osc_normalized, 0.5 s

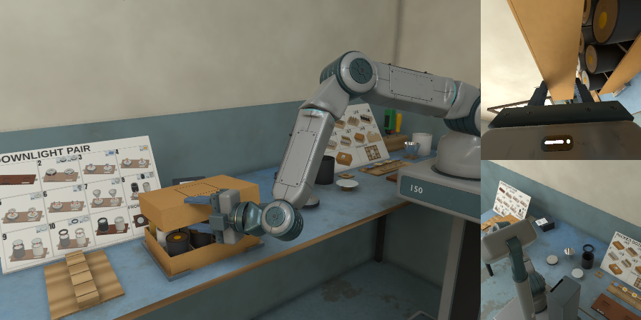R 740 -271 144, 47 -87 -12, 0 13 -99, 52. Base. Camera 1029 392 469, -52 -81 -27, -84 55 -3

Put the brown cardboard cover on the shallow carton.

[-0.021, -0.008, -0.164, 0.051, -0.064, 0.016, 0.23, 0.000, 0.000, 0.000]
